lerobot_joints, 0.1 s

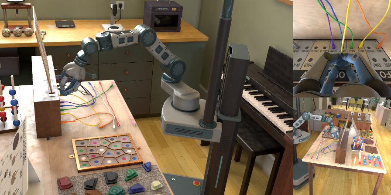R joints 53 -90 37 66 7 47 -41, 656 207 142, 43 23 -87, 22 91 35, 1, tips 0 -11 159, 12 0 160, 0 9 158, -8 0 158. Torso joints 554. Base. Camera 37 1670 925, 12 -88 -45, -98 -17 7
{"j1.pos": 52.6, "j2.pos": -89.9, "j3.pos": 37.3, "j4.pos": 66.4, "j5.pos": 6.9, "j6.pos": 47.2, "j7.pos": -41.4, "grip.pos": 1, "thumb_x.pos": 0.0, "thumb_y.pos": -11.3, "thumb_z.pos": 158.8, "index_x.pos": 12.0, "index_y.pos": 0.0, "index_z.pos": 159.6, "middle_x.pos": 0.0, "middle_y.pos": 8.7, "middle_z.pos": 157.5, "ring_x.pos": -8.3, "ring_y.pos": 0.0, "ring_z.pos": 157.8, "t1.pos": 553.8, "forward.pos": 0.0, "left.pos": 0.0, "turn_left.pos": 0.0}

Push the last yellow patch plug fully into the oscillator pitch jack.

{"j1.pos": 52.2, "j2.pos": -89.4, "j3.pos": 37.5, "j4.pos": 66.0, "j5.pos": 6.9, "j6.pos": 47.3, "j7.pos": -41.4, "grip.pos": 0, "thumb_x.pos": 0.0, "thumb_y.pos": 14.8, "thumb_z.pos": 141.6, "index_x.pos": -27.4, "index_y.pos": 0.0, "index_z.pos": 129.9, "middle_x.pos": 0.0, "middle_y.pos": -24.9, "middle_z.pos": 131.8, "ring_x.pos": 26.4, "ring_y.pos": 0.0, "ring_z.pos": 131.0, "t1.pos": 553.8, "forward.pos": 0.0, "left.pos": 0.0, "turn_left.pos": 0.0}
